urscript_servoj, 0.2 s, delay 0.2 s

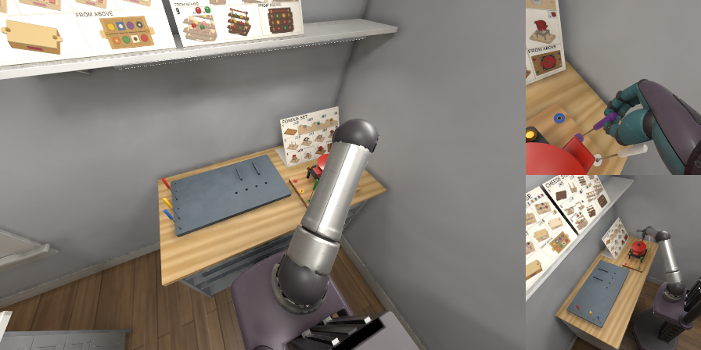R joints 51 55 -11 66 -5 17 22, 453 -609 192, 7 -8 -99, 32 -94 10, 2, tips 16 39 124, 24 60 126, 6 51 124, -10 38 58, -22 41 51. Torso joints 809. Base. Camera 14 120 832, 60 -26 -76, -39 -92 0
servoj([0.8834, 0.9666, -0.1844, 1.1459, -0.0794, 0.3051, 0.3865])
rq_move(250)
set_thumb([0.016, 0.039, 0.124])
set_index([0.024, 0.060, 0.126])
set_middle([0.006, 0.051, 0.124])
set_ring([-0.010, 0.038, 0.058])
set_little([-0.022, 0.041, 0.051])
set_torso([0.809])
set_base([0.000, 0.000, 0.0000])

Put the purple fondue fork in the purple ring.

servoj([0.8836, 0.9665, -0.1843, 1.1468, -0.0794, 0.3043, 0.3863])
rq_move(236)
set_thumb([0.015, 0.038, 0.123])
set_index([0.023, 0.065, 0.126])
set_middle([0.008, 0.056, 0.124])
set_ring([-0.010, 0.037, 0.059])
set_little([-0.021, 0.041, 0.051])
